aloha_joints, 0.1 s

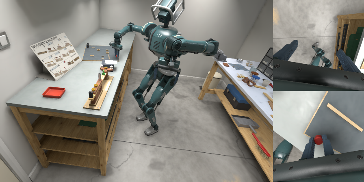R joints 63 79 -74 124 -100 84 13, 350 -336 56, 1 0 -100, 51 -86 0, 23. L joints 7 109 0 91 -71 97 -134, 352 535 268, -1 0 -100, 71 -71 -1, 110. Torso joints 404. Base. Camera 848 1105 690, -39 -71 -58, -90 42 10
[0.125, 1.908, 0.001, 1.592, -1.235, 1.698, -2.337, 1.00, 1.096, 1.381, -1.289, 2.157, -1.753, 1.458, 0.234, 0.21, 0.404, 0.000, 0.000, 0.000]

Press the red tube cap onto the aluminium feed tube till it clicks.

[0.122, 1.908, 0.001, 1.591, -1.236, 1.697, -2.338, 1.00, 1.173, 1.253, -1.258, 2.118, -1.715, 1.570, 0.280, 0.11, 0.405, 0.000, 0.000, 0.000]
